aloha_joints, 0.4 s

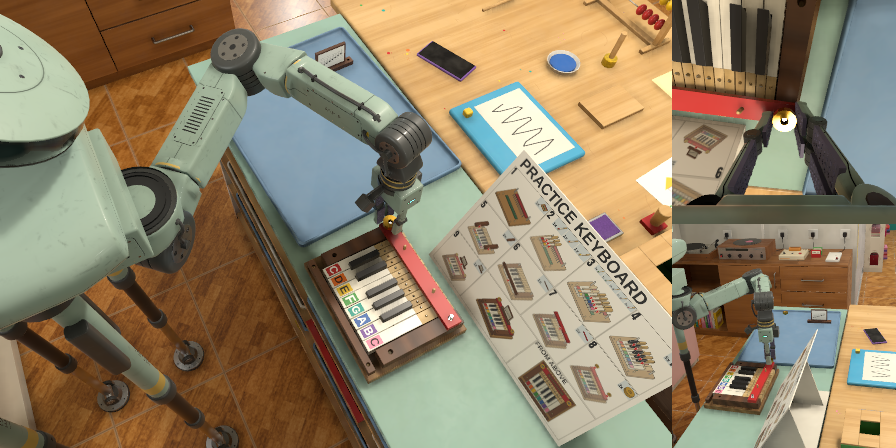R joints -46 101 78 115 -105 -96 -79, 645 -100 86, 0 0 -100, -14 99 0, 28. Torso joints 531. Base. Camera 293 -545 1012, 23 45 -86, 89 -46 0
[-0.797, 1.769, 1.366, 2.005, -1.834, -1.667, -1.384, 0.23, 0.531, 0.000, 0.000, 0.000]

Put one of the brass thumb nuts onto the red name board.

[-0.781, 1.705, 1.332, 2.002, -1.797, -1.730, -0.519, 0.01, 0.531, 0.000, 0.000, 0.000]
